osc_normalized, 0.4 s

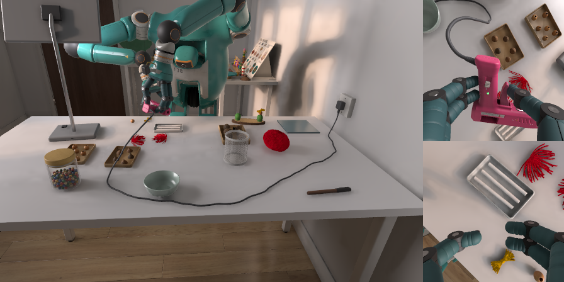R 325 -109 57, 22 30 -93, 81 -59 0, 30, tips 0 -24 130, 12 23 131, -12 23 131. L 601 -47 177, 13 -23 -96, -49 -86 14, 37, tips 0 27 146, 12 -27 147, -12 -27 147. Base. Camera 1417 193 452, -90 -5 -43, -7 100 3

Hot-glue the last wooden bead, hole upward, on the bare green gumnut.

[0.032, -0.531, -0.036, -0.135, 0.086, 0.294, 0.52, 0.000, 0.000, 0.000, 0.000, 0.000, 0.000, 0.000, 0.000, 0.000, 0.000, 0.000, 0.000, 0.000, 0.000, 0.000, 0.65, 0.000, 0.000, 0.000, 0.000, 0.000, 0.000, 0.000, 0.000, 0.000, 0.000, 0.000, 0.000]
